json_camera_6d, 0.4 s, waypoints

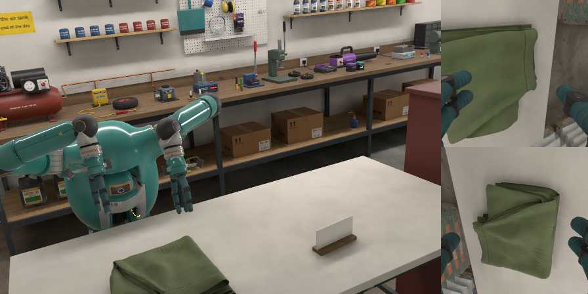R -329 170 1144, 23 97 1, -38 8 92, 118, tips 0 -68 145, 12 67 147, -12 67 147. L -101 174 1173, 23 97 -11, 28 -17 -95, 91, tips 0 54 146, 12 -53 147, -12 -53 147. Base. Camera 781, -8 -94 -33
{"right": {"position": [-0.329, 0.170, 1.144], "rotation": [-0.896, 0.215, -0.388, -0.380, 0.081, 0.922], "gripper": 0.118, "thumb": [0.000, -0.068, 0.145], "index": [0.012, 0.067, 0.147], "middle": [-0.012, 0.067, 0.147]}, "left": {"position": [-0.101, 0.174, 1.173], "rotation": [0.933, -0.184, 0.308, 0.278, -0.173, -0.945], "gripper": 0.091, "thumb": [0.000, 0.054, 0.146], "index": [0.012, -0.053, 0.147], "middle": [-0.012, -0.053, 0.147]}, "base": [0.000, 0.000, 0.000]}

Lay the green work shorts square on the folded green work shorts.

{"right": {"position": [-0.329, 0.170, 1.145], "rotation": [-0.896, 0.214, -0.388, -0.380, 0.081, 0.922], "gripper": 0.118, "thumb": [0.000, -0.068, 0.145], "index": [0.012, 0.067, 0.147], "middle": [-0.012, 0.067, 0.147]}, "left": {"position": [-0.103, 0.146, 1.206], "rotation": [0.933, -0.186, 0.309, 0.280, -0.167, -0.945], "gripper": 0.103, "thumb": [0.000, 0.062, 0.145], "index": [0.012, -0.060, 0.146], "middle": [-0.012, -0.061, 0.147]}, "base": [0.000, 0.000, 0.000]}
